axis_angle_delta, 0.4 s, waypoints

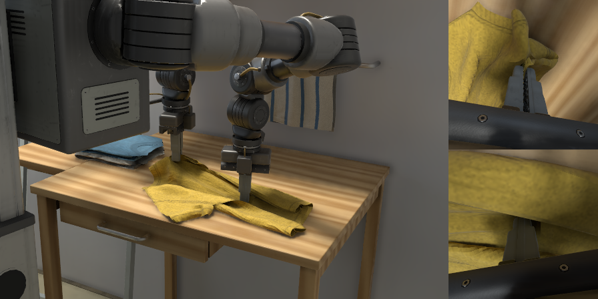R 473 -140 14, 0 0 -100, 48 -88 0, 0. L 468 69 74, 4 2 -100, 94 35 5, 3. Base. Camera -528 -834 524, 76 57 -31, 61 -79 3

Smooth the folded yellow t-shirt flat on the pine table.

right position: 0.0 0.0 -0.3; rotation: -0.13 0.96 0.24 0.1; gripper: 0.0
left position: 1.9 0.1 1.0; rotation: -0.55 0.83 -0.07 0.7; gripper: 0.0
base: 0.0 0.0 0.0
